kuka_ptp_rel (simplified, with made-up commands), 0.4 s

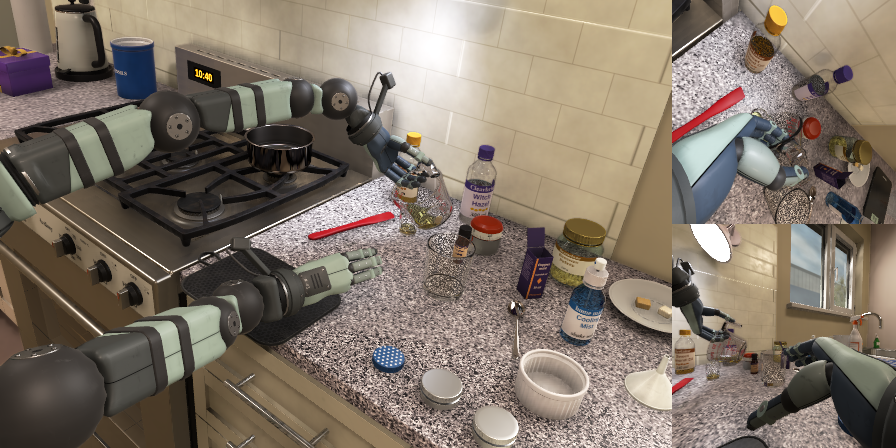R joints 94 -23 63 57 -3 38 -15, 568 340 92, 30 85 -44, 87 -5 49, 81, tips 13 -10 103, 18 89 104, 3 90 105, -11 90 102. L joints 116 40 -8 25 -27 -43 120, 694 567 164, 89 -39 -24, -3 -57 82, 33, tips 13 -14 105, 18 -60 105, 3 -58 105, -10 -59 102. Torso joints 680. Camera 572 -395 581, -3 87 -49, 100 7 7

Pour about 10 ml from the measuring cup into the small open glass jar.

L: GRIP(17.4)
L: SET_thumb({thumb_x -1.1, thumb_y -0.1, thumb_z -0.9})
L: SET_middle({middle_x 0.7, middle_y 1.1, middle_z -1.0})
